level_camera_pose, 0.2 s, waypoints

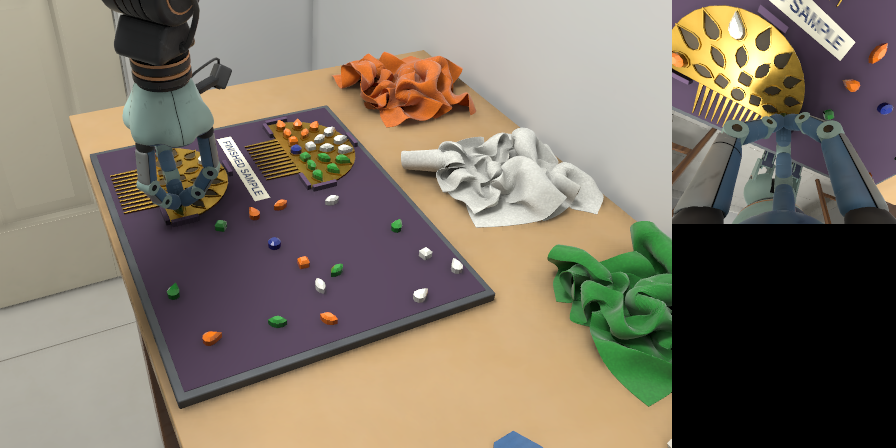R -166 495 650, 0 100 0, 48 0 -88, 0, tips 0 -8 145, 6 4 145, -7 4 145. Base. Camera 1335, 2 63 77, 100 -3 0
R459624412500600500548500412000t500500500i500500500m500500500 B500500500

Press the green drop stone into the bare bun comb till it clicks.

R460620413500600500548500412000t500499500i499500500m501500500
